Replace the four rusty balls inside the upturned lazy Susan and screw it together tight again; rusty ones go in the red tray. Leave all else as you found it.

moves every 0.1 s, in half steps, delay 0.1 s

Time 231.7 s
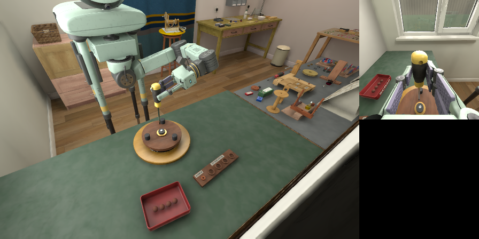C542 R479581381421532448446501584032e498580499

R495500504500446500500
R495500504500448500500
R497500503500448500500
R496500502500458500500
R496500502501470502500
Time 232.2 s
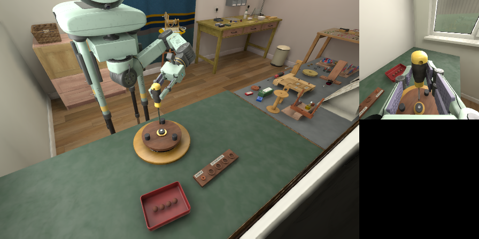C542 R479581382460532414410502543032e478571520

R498500501501484502500e476492514
R500498500500494500500
hold
hold
hold
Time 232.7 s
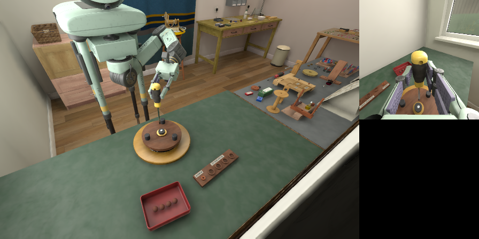C542 R478581382472532409404501530032e471568524

R502500499 B499500500
R504500494 B496500500
R508500488 B493500500
R511498485 B490500500
R512498482 B488500500
R513498479 B487500500
